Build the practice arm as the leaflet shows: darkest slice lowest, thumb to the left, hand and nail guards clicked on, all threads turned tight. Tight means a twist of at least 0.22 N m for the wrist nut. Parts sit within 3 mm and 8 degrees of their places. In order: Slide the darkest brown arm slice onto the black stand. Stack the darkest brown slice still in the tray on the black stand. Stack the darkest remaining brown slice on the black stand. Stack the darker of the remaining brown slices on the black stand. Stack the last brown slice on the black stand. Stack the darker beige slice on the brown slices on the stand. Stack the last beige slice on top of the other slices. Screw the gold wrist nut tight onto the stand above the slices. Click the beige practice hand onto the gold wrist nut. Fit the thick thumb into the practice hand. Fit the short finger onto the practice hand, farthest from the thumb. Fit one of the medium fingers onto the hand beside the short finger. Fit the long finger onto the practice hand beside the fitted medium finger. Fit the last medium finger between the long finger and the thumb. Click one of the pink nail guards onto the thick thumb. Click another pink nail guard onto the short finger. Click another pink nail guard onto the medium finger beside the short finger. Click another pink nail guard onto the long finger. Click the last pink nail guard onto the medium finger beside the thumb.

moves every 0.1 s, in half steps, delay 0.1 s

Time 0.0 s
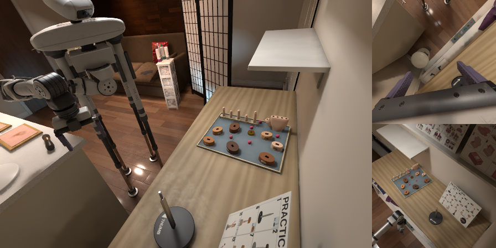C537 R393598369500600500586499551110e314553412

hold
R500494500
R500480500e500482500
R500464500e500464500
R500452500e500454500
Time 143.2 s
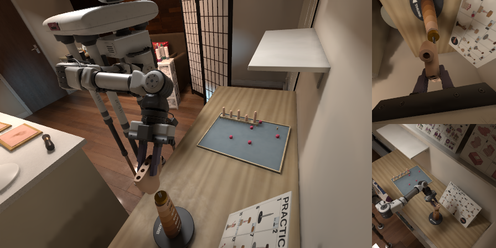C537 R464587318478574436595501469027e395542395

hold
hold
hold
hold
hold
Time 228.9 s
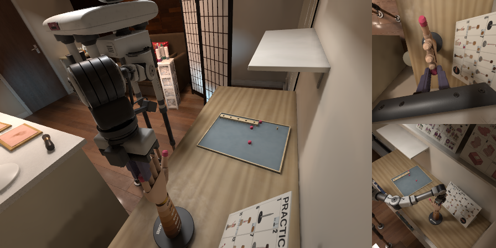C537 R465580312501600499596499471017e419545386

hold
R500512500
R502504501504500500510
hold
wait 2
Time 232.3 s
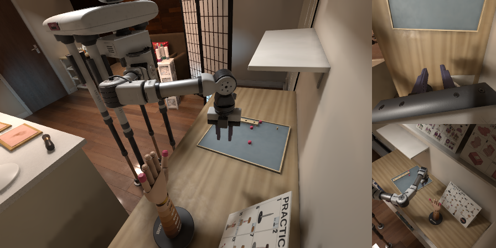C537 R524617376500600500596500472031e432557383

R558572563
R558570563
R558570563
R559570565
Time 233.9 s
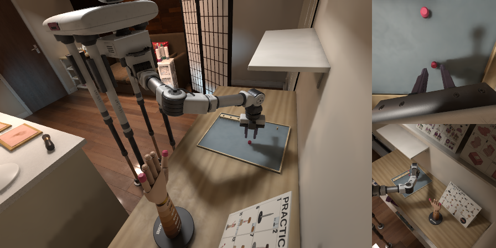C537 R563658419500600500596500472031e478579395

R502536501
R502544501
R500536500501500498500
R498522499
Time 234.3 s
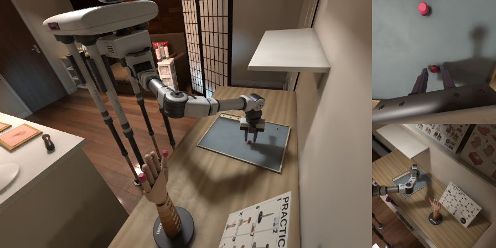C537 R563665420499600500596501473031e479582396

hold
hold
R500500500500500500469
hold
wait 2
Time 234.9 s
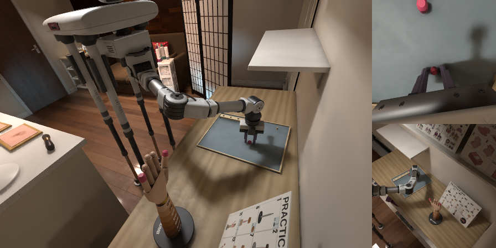C537 R563667419500600501596500472031e479584396

hold
hold
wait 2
R497468493
R490436485
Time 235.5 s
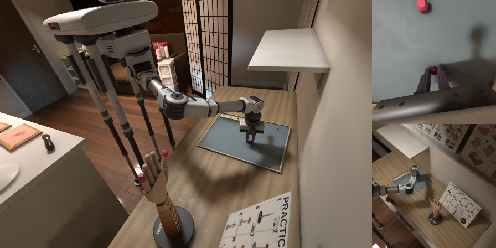C537 R563667419500600501596500472017e479584396

R479416464
R469416447
R463418433
R457424428e444464473
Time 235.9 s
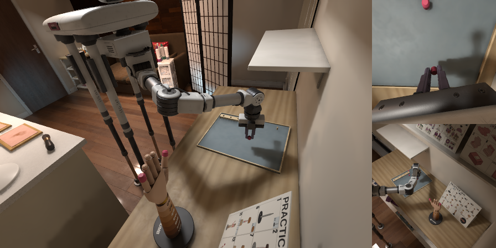C537 R559651413500600501596500472017e473575391

R454428426e442468477
R452430425
R453432423
R451434422
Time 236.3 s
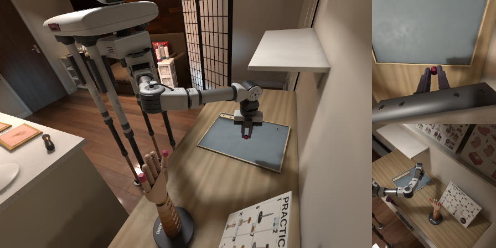C537 R550636397500600501596500472017e460568386

R450436421
R450436421
R450438421
R447438421
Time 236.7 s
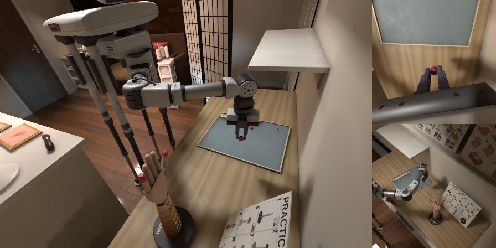C537 R540622381500600501596500472017e449561384

R445440420
R445440420
R445442420
R444442422
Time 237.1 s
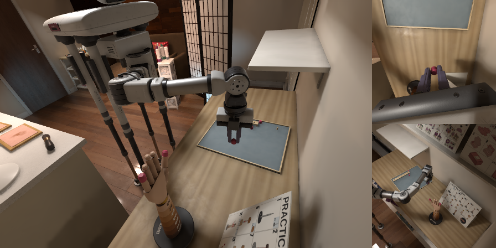C537 R528609364500600501596500472017e440555383

R441442423
R440442422
R440444422
R439446424
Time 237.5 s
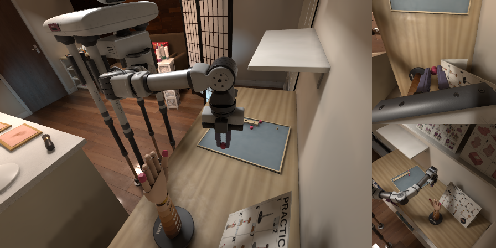C537 R516597347500600501596500472017e434550384

R436446424
R433446425
R429446427
R427450431
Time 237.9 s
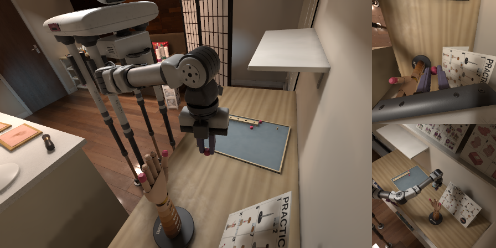C537 R502585331500600502596500472017e433546385

R422452435
R419454440
R410458451
R407466465
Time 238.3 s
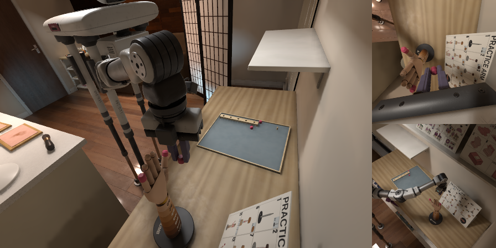C537 R486575318500600502596500472017e435542387

R413482490
R430496512
R460502516
hold
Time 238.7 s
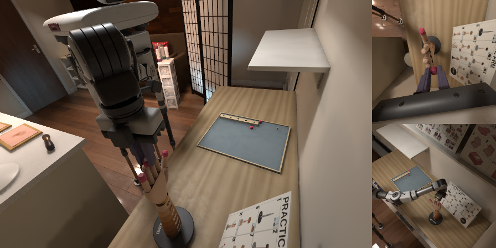C537 R469570315500600501596500472017e424540388

hold
hold
R498506503
R497512505
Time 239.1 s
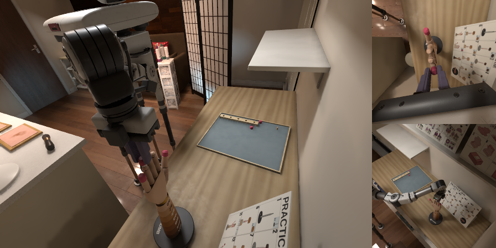C537 R467571315500600501596500472017e422540388

R498518503
R500520500
R500522500
R500520500
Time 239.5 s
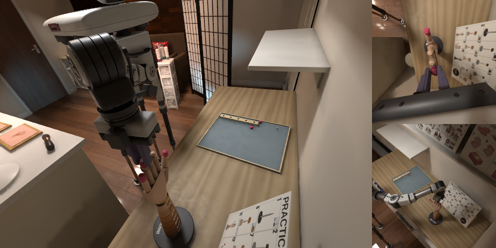C537 R467574316500600501596500472017e419541388

R500512500
hold
R500504500
hold
R500506500
R500508500
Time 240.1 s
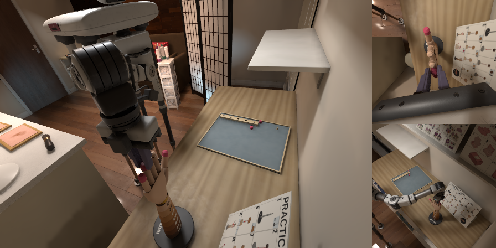C537 R467576316500600501596500472017e418542388

R500514500
R501518498
R501522498
hold
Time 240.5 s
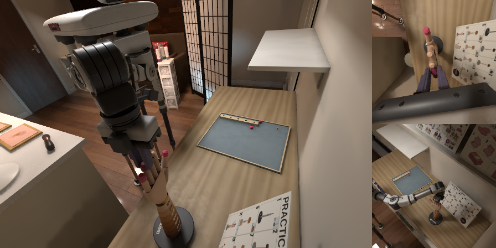C537 R467576316500600500596500472017e417542388

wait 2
R500512500
R500504500502500501510
R500502500
hold
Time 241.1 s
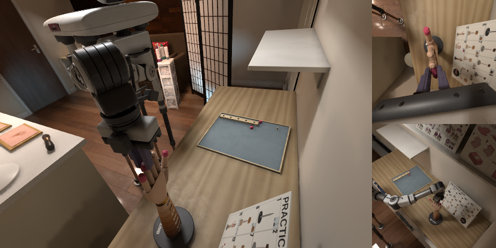C537 R467576316500600500596500472017e417542388

hold
hold
hold
R500468500
R503440507500500500504
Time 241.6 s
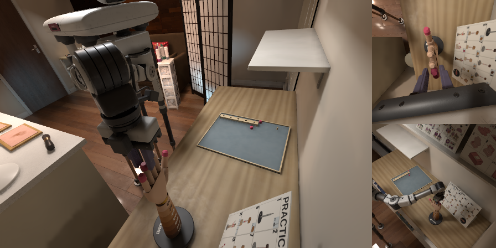C537 R467577316500600501596500472027e417542388

R519438535497500501500
R534462567495500501500
R544492587495500501500
R548516592495500501500
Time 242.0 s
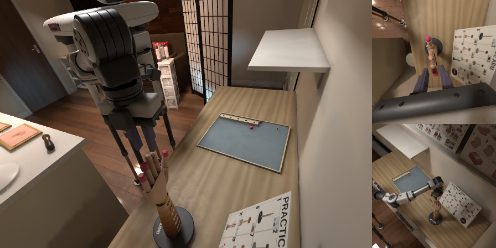C537 R470566323499600499596500472031e416537390

R549532593495500501500
R549540593495500501500
R550542591495500501500
R550544591495500501500
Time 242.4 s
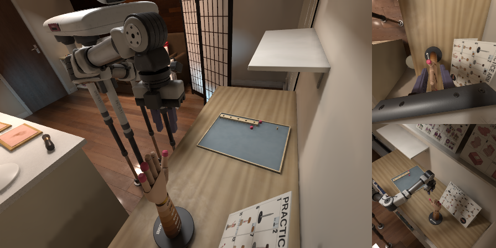C537 R480571342498600494596500472031e408536392

R550548591495500501500
R550550588495500501500
R551550586495500501500
R551550586
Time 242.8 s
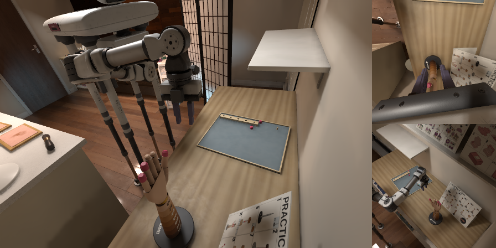C537 R491580361496599489596500472031e407537392

R552550585495500501500
R550552584495500501500
R550552584495500501500
R551552582495500501500
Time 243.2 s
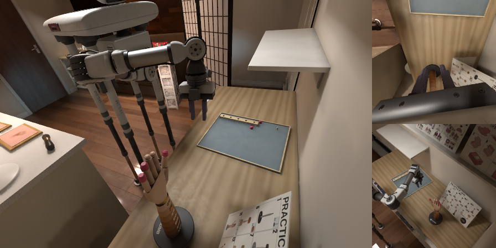C537 R501591379495599484596500472031e414537391

R552552580495500501500e566522479
R554554581495500501500e578542475
R554556581495500501500
R552556580495500501500
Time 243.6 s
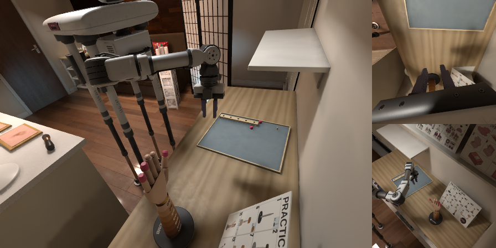C537 R513602396494598480596500472031e428541387

R553554579495500501500
R554554577495500501500
R557556576493500500500
R558556574493500500500
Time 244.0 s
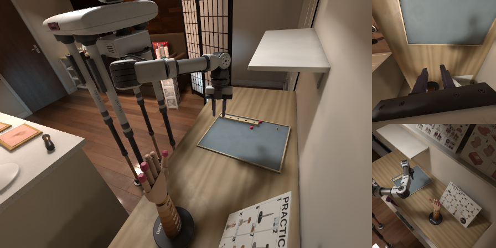C537 R524614412492597476596501472031e448544387

R558556574495498501500
R559558573495498501500
R560560571495500501500e603522546
R562560568493500500500e598528550
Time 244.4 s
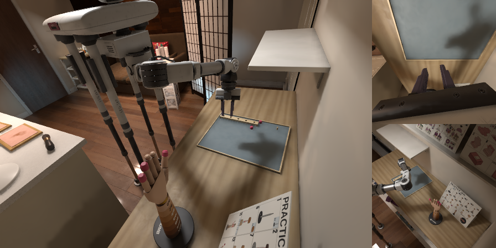C537 R536626428491595471596501472031e470549393

R565558567493500500500e594538554
R567560563495500501500e591542562
R570562558495500501500e583546564
R574562551495500501500
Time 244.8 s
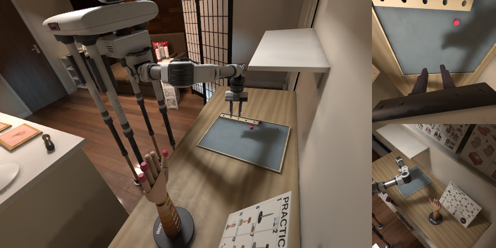C537 R549639442489593466596501472031e491557405

R581562539493500500500
R583558524493498500500
R578546502496498500500
R562532486496500500500
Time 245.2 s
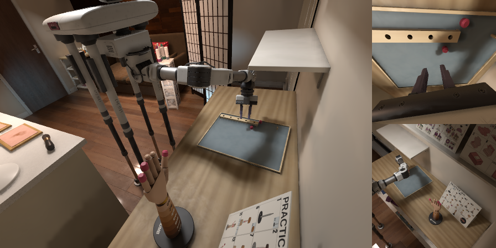C537 R566652451488591461596501472031e506567420

R537516485498500499500
hold
hold
hold
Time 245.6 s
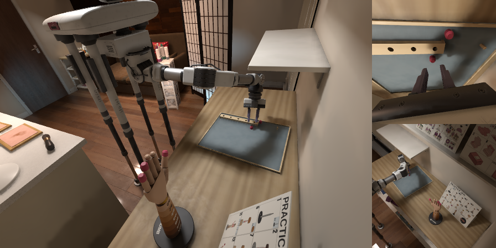C537 R574656449487591460596501472031e510571426

hold
R499520497
R499540497498500499500
R498550499
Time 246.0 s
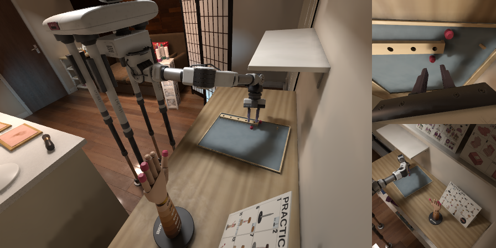C537 R574657448488591460596500472031e510572426

R502542501
R500526500
hold
hold
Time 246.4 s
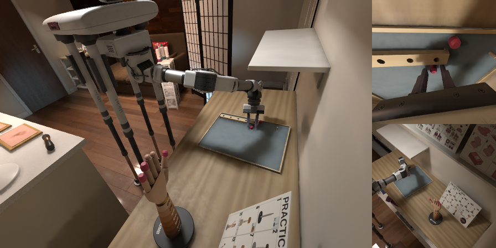C537 R574666448488590459596500472031e511576428

R500498500500500500469
hold
R500500500
hold
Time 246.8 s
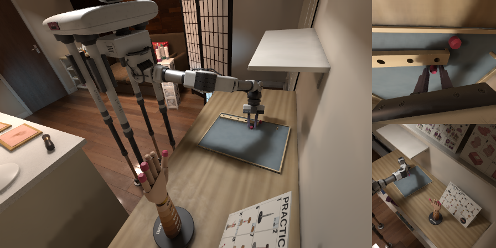C537 R574666448488590459596500472019e511576428

hold
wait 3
R481482512
R459462526
R435446531
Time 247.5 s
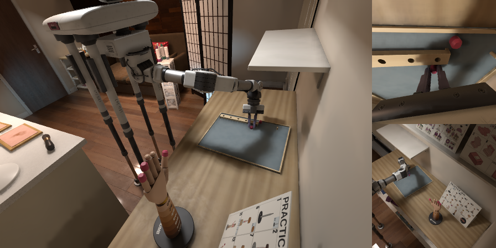C537 R573665449488590459596500472017e511575427

R416440527
R409434508
R410428490
R414424472
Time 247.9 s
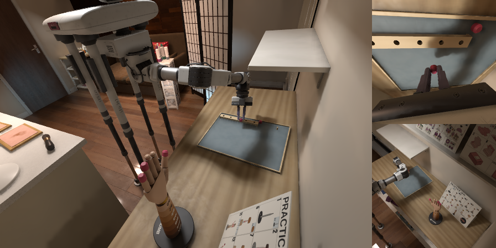C537 R557653454489591459596499473017e505565418

R420424459
R427426447
R431426440e419448444
R435426433
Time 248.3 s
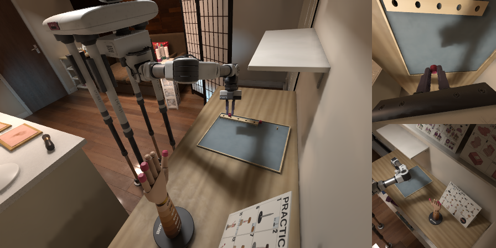C537 R540637447489591459596499472017e491553406

R438428428
R441430423
R443432419
R446434419
